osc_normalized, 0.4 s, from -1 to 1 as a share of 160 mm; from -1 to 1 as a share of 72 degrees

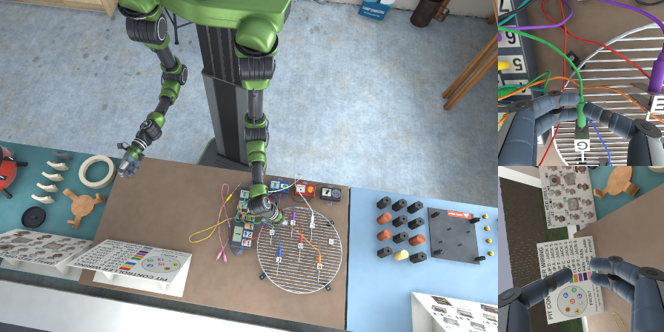R 550 -198 1112, 81 -15 -57, -58 -7 -81, 22, tips 0 -20 129, 12 20 131, -12 19 131. L 434 467 922, -2 0 -100, -12 99 0, 4, tips 0 11 126, 12 -10 130, -12 -10 130. Base. Camera 814 513 2389, -38 -16 -91, -39 92 0

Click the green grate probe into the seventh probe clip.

[0.000, 0.000, 0.000, 0.000, 0.000, 0.000, 0.65, 0.000, 0.000, 0.000, 0.000, 0.000, 0.000, 0.000, 0.000, 0.000, 0.059, 0.016, 0.008, 0.000, 0.000, 0.000, 1.00, 0.000, 0.000, 0.000, 0.000, 0.000, 0.000, 0.000, 0.000, 0.000, 0.000, 0.000, 0.000]
